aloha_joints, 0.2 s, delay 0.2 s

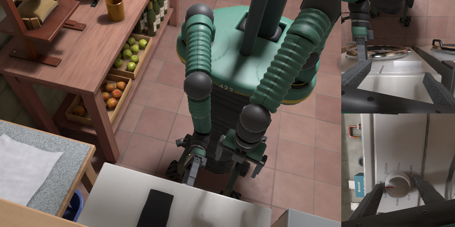R joints -25 89 8 102 13 -102 -110, 556 26 776, 98 22 0, 5 -26 -97, 70. L joints -4 23 3 104 -1 53 7, 482 155 970, 0 0 -100, 0 100 0, 110. Torso joints 616. Base. Camera 941 181 1831, -50 -29 -82, -50 87 0
[-0.064, 0.396, 0.047, 1.813, -0.023, 0.933, 0.121, 1.00, -0.440, 1.554, 0.139, 1.779, 0.222, -1.786, -1.928, 0.64, 0.616, 0.000, 0.000, 0.000]

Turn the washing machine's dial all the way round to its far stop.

[-0.064, 0.396, 0.047, 1.813, -0.023, 0.933, 0.121, 1.00, -0.440, 1.555, 0.136, 1.772, 0.221, -1.781, -1.928, 0.64, 0.616, 0.000, 0.000, 0.000]
